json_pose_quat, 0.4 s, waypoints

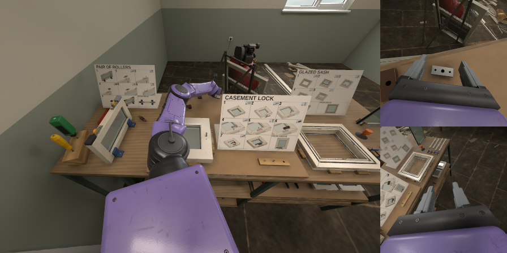R 513 -197 1268, 78 14 -61, 17 -99 0, 44. L 541 822 928, 58 57 -59, 70 -71 0, 80. Base. Head 72 49. Camera 75 74 1496, 21 62 -76, 95 -31 0
{"right": {"position": [0.513, -0.197, 1.268], "rotation": [0.038, -0.894, -0.077, -0.439], "gripper": 0.044}, "left": {"position": [0.541, 0.822, 0.928], "rotation": [0.173, -0.826, -0.336, -0.419], "gripper": 0.080}, "base": [0.000, 0.000, 0.000], "head": [1.251, 0.857]}

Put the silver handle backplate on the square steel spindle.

{"left": {"position": [0.544, 0.818, 0.893], "rotation": [0.172, -0.823, -0.341, -0.421]}}
